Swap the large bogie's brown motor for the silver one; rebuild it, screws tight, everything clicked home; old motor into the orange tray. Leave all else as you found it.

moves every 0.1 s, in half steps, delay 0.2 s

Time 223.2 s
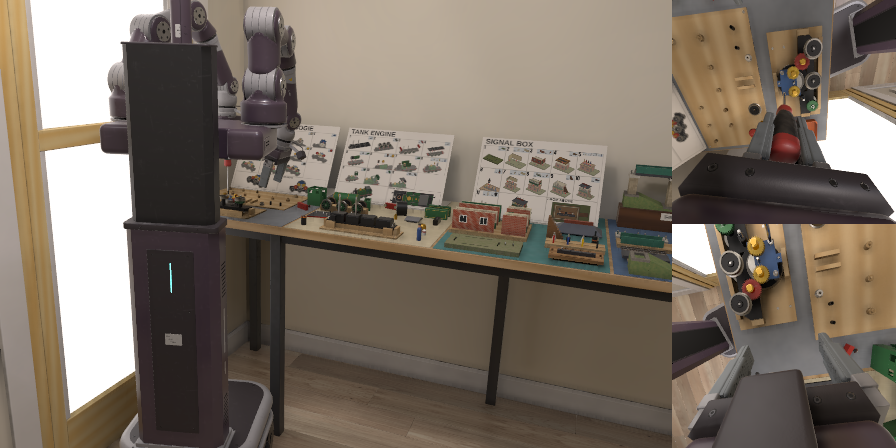C515 R445598758472595511538500593094e456481719 L408576777500600499428500430030e385464740

L501506498500622500500
L501506498500622500500
L499506497500622500500
L499506497501622498500
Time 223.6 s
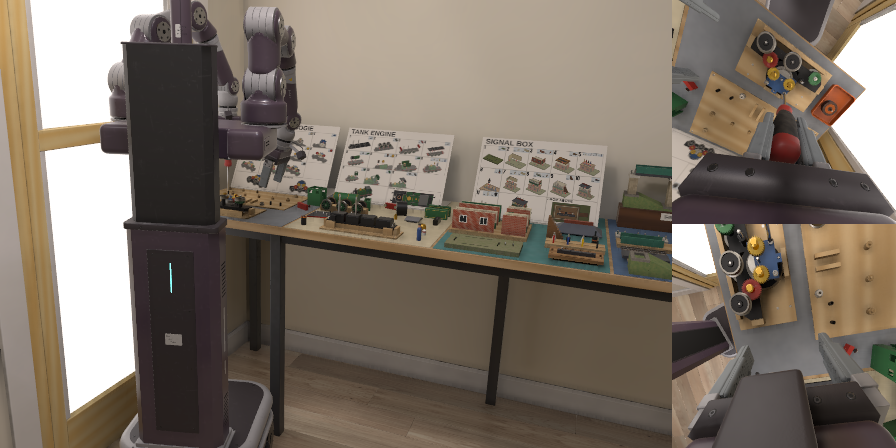C515 R445598758472595511538500593094e456481719 L409576777500600500401500511030e386464740

L499506497501622498500
L499506497502622501500
L499506497502622501500
L496506498502622501500
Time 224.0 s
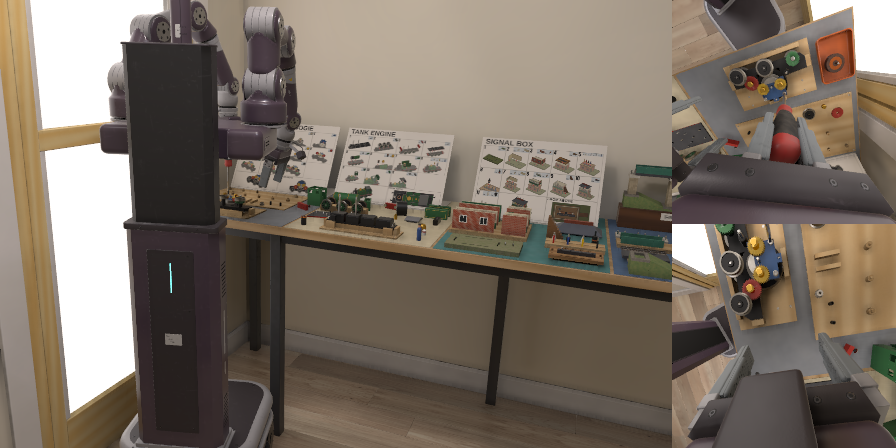C515 R445598758472595511538500593094e456481719 L409576777501600500446501584030e386464740

L496506498503622499500
L496506498503620499500
L496506498503620499500
L498506499503622499500
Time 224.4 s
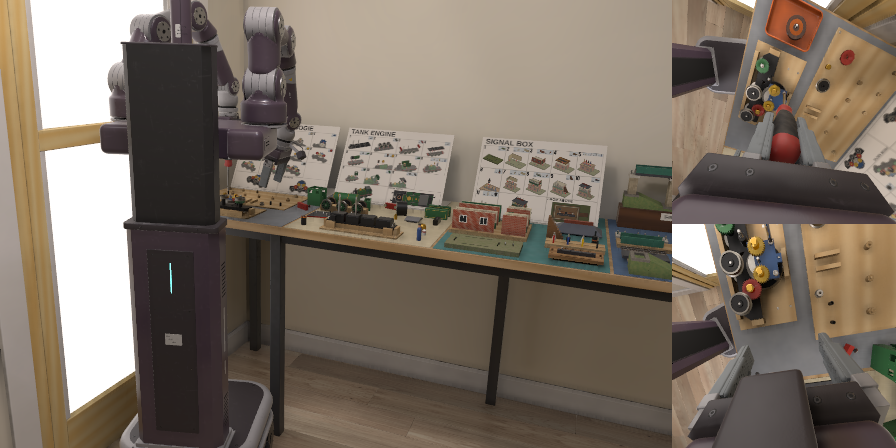C515 R445597758472595511538500593094e456481719 L409576776501600499530501595030e386464740

L497506501503622499500
L497506501503622499500
L496506500504622497500
L497504501504612497500
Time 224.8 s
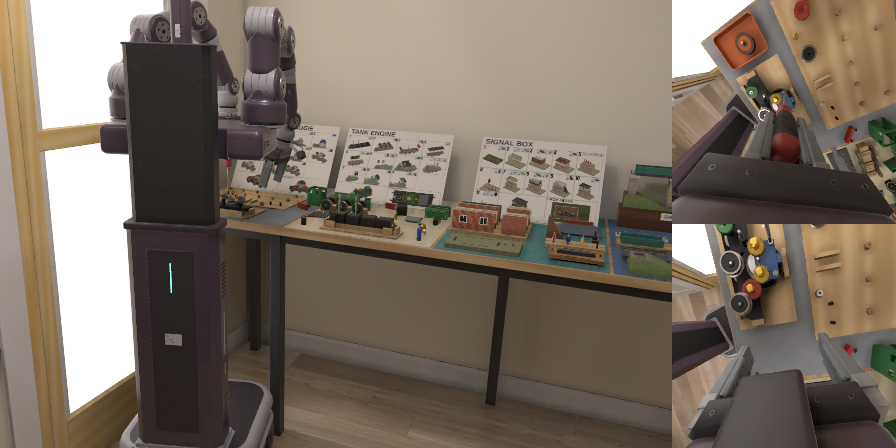C515 R445598758472595511538500593094e456481719 L409576776500600498593501538030e386464740

L497496501503564499500
L500488500503504499500
L502486501503444499500
L501492498502404501500
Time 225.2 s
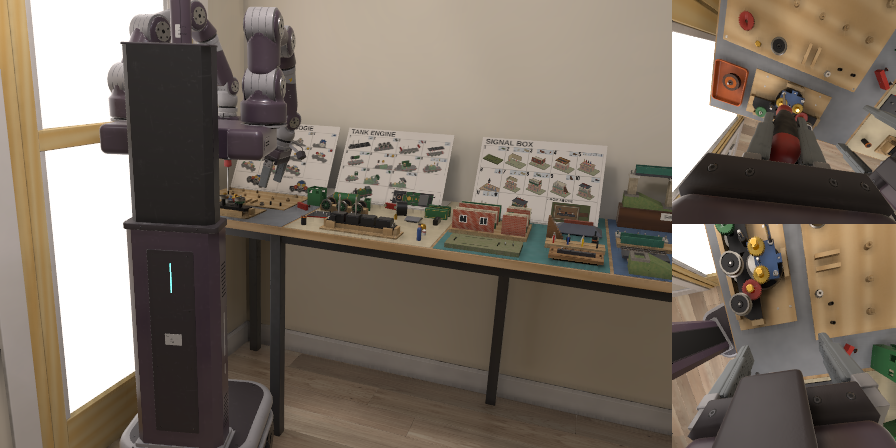C515 R445598758472595511538500593094e456481719 L408576776500600499598500479030e386464739

L499498497500386500500
L500498500500384500500
L500498500500382500500
L500498500501382503500
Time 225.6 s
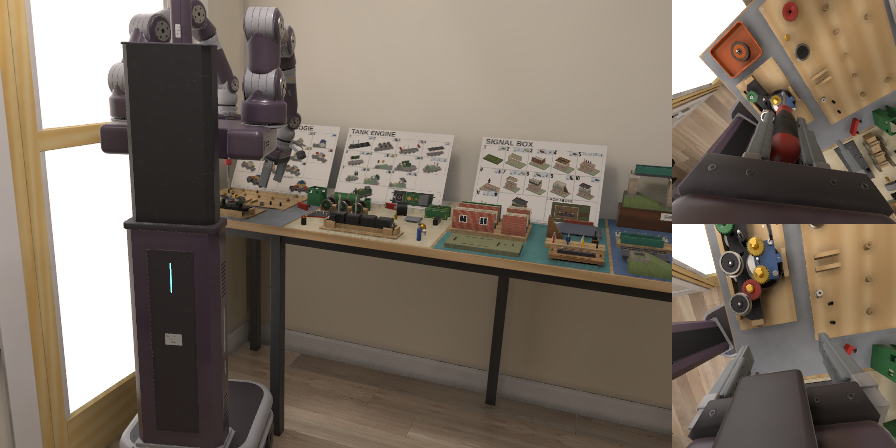C515 R445597758472595511538500593094e456481719 L409574776501600500589499546030e385463739

L500498500501382503500
L500498500500382500500
L498498499500382500500
L497498501500382500500
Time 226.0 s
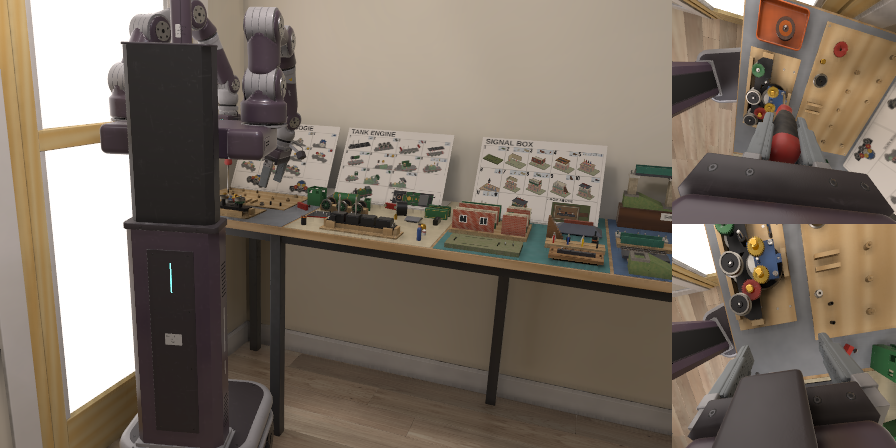C515 R445598758472595511538500593094e456481719 L409574777500600500523500597030e386463739

L497498501502382501500
L497498501502382501500
L496498498500382500500
L496498498500382500500
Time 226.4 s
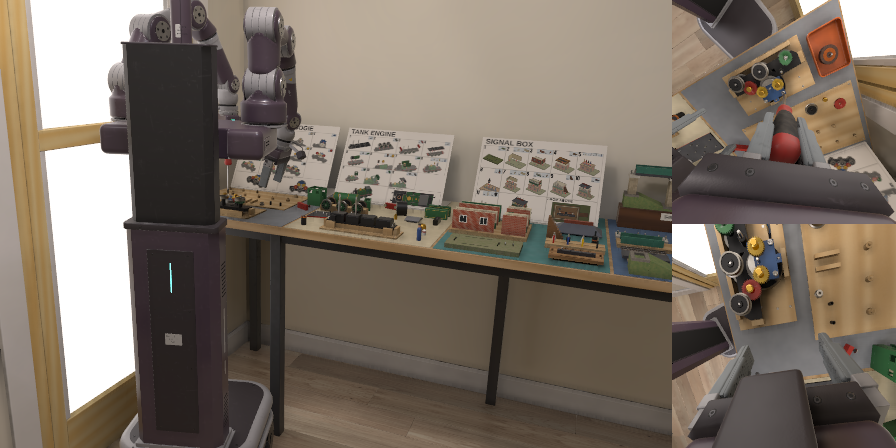C515 R445598758472595511538500593094e456481719 L409574777500600501441499580030e386463739

L496498498500382500500
L496498498502382501500
L497498496502382501500
L497498496500382500500
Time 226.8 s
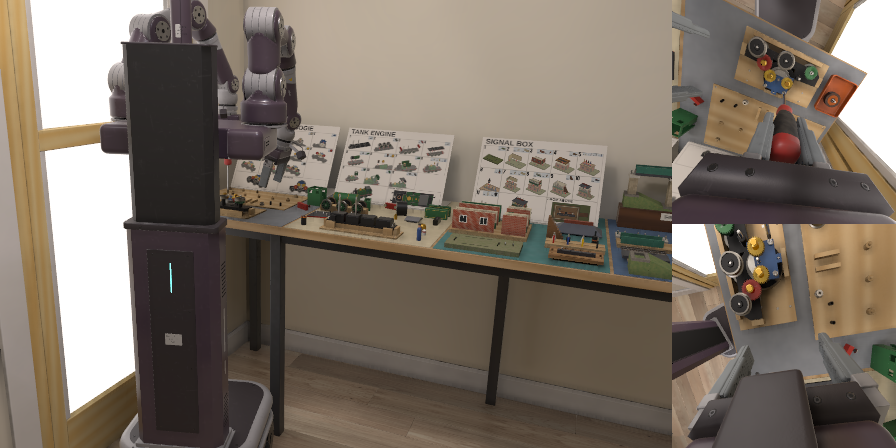C515 R445598758472595511538500593094e456481719 L408574777500600500400500507030e385463739

L497498496500382500500
L497498496500382500500
L497498496502382501500
L497498496502390501500
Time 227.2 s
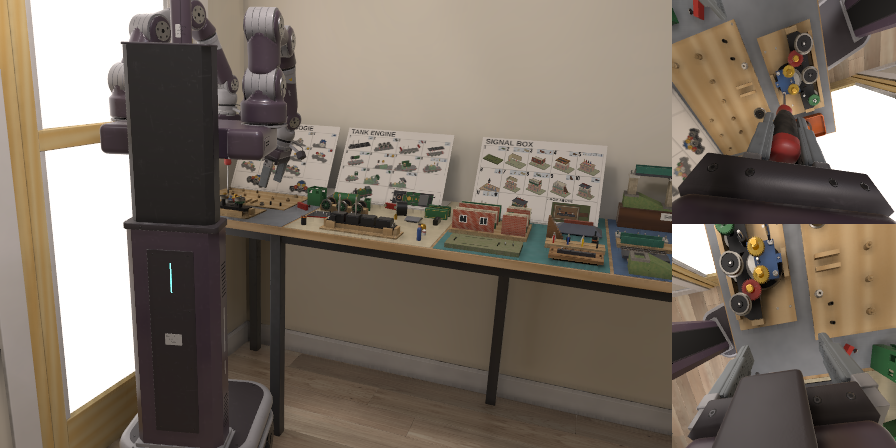C515 R445598758472595511538500593094e456481719 L408574777500600500430500428030e385463739

L500498496500430500500
L499498497500474500500
hold
hold
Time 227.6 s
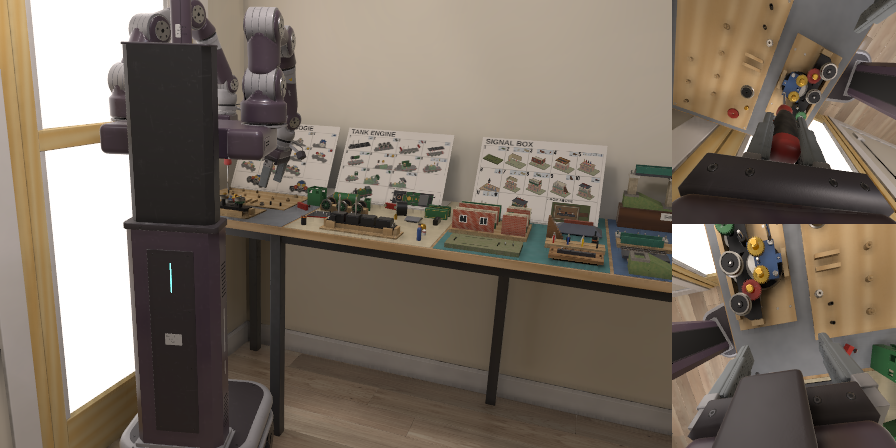C515 R445598758472595511538500593094e456481719 L408574777500600500486500401030e385463739

L497508496500500500500
L498516495500508500500
L499512497500546500500
L501506498500588500500
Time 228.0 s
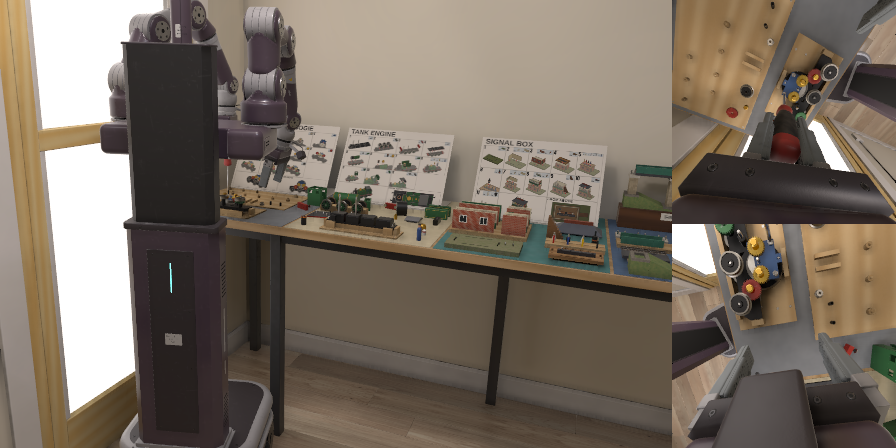C515 R445598758472595511538500593094e456481719 L408576777500600500486500401030e385464739

L500506500498610499500
L500506500498614499500
L500506500499614497500
L499506497499616497500
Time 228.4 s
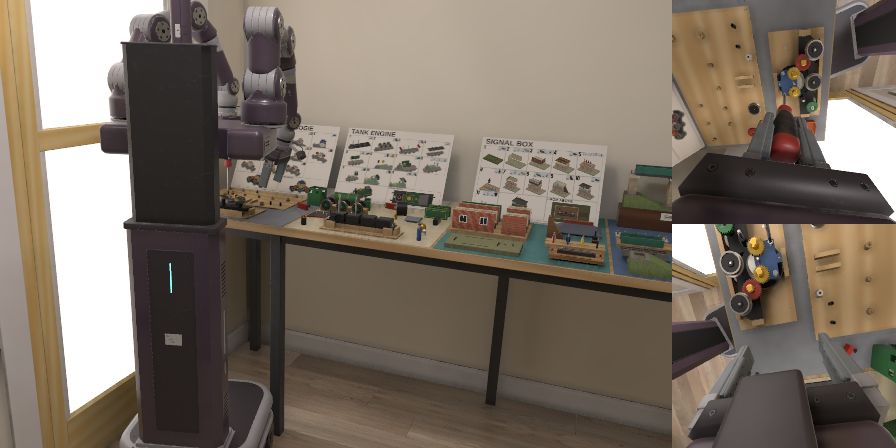C515 R445598758472595511538500593094e456481719 L408576777499600500431499428030e386465740

L499506497501616498500
L501506498500616500500
L501506498500614500500
L499506497500614500500
